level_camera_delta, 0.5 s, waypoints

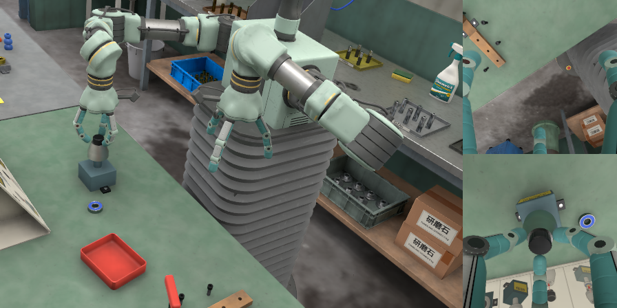R -221 728 1105, 0 100 0, -12 0 -99, 37, tips 0 -27 146, 23 13 147, -23 13 147. L 102 574 900, 0 100 0, -56 0 83, 142, tips 0 82 147, 71 -41 147, -71 -41 147. Base. Camera 874, 10 54 83, 98 -18 0

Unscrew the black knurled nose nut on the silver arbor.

R500500500500500499484t500510500i495498500m507495500 L500500500500500500500 B500500500
